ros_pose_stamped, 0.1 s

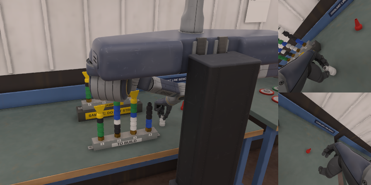R 539 -412 1051, 0 -1 -100, 96 -28 0, 38, tips 15 20 124, 24 73 125, 6 73 125, -10 40 66, -22 39 59. L 509 -181 905, 8 10 -99, -99 -12 -9, 13, tips 15 -30 124, 24 -58 126, 7 -59 126, -10 -40 64, -21 -39 57. Base. Camera -546 363 1555, 86 -33 -40, -35 -94 2
right_pose: {position: {x: 0.5387, y: -0.4120, z: 1.0513}, orientation: {x: 0.800, y: 0.599, z: 0.000, w: 0.003}}
right_gripper: {position: 0.0384}
right_thumb: {thumb_x: 0.0149, thumb_y: 0.0197, thumb_z: 0.1238}
right_index: {index_x: 0.0241, index_y: 0.0728, index_z: 0.1251}
right_middle: {middle_x: 0.0064, middle_y: 0.0734, middle_z: 0.1252}
right_ring: {ring_x: -0.0100, ring_y: 0.0402, ring_z: 0.0658}
right_little: {little_x: -0.0217, little_y: 0.0389, little_z: 0.0591}
left_pose: {position: {x: 0.5094, y: -0.1807, z: 0.9053}, orientation: {x: -0.749, y: 0.659, z: 0.005, w: 0.064}}
left_gripper: {position: 0.0129}
left_thumb: {thumb_x: 0.0147, thumb_y: -0.0304, thumb_z: 0.1242}
left_index: {index_x: 0.0240, index_y: -0.0579, index_z: 0.1258}
left_middle: {middle_x: 0.0066, middle_y: -0.0586, middle_z: 0.1256}
left_ring: {ring_x: -0.0096, ring_y: -0.0405, ring_z: 0.0637}
left_little: {little_x: -0.0210, little_y: -0.0391, little_z: 0.0573}
base: {forward: 0.0000, left: 0.0000, turn_left: 0.000}

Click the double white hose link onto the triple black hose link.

right_pose: {position: {x: 0.5387, y: -0.4118, z: 1.0515}, orientation: {x: 0.800, y: 0.599, z: -0.001, w: 0.003}}
right_thumb: {thumb_x: 0.0148, thumb_y: 0.0198, thumb_z: 0.1238}
right_index: {index_x: 0.0241, index_y: 0.0729, index_z: 0.1251}
right_middle: {middle_x: 0.0064, middle_y: 0.0733, middle_z: 0.1252}
right_ring: {ring_x: -0.0101, ring_y: 0.0403, ring_z: 0.0655}
right_little: {little_x: -0.0212, little_y: 0.0389, little_z: 0.0584}
left_pose: {position: {x: 0.5094, y: -0.1802, z: 0.9154}, orientation: {x: -0.749, y: 0.660, z: 0.005, w: 0.064}}
left_gripper: {position: 0.0000}
left_thumb: {thumb_x: 0.0159, thumb_y: -0.0446, thumb_z: 0.1204}
left_index: {index_x: 0.0227, index_y: -0.0501, index_z: 0.1227}
left_middle: {middle_x: 0.0062, middle_y: -0.0513, middle_z: 0.1223}
left_ring: {ring_x: -0.0096, ring_y: -0.0405, ring_z: 0.0607}
left_little: {little_x: -0.0201, little_y: -0.0394, little_z: 0.0552}
base: {forward: 0.0000, left: -0.0001, turn_left: 0.000}
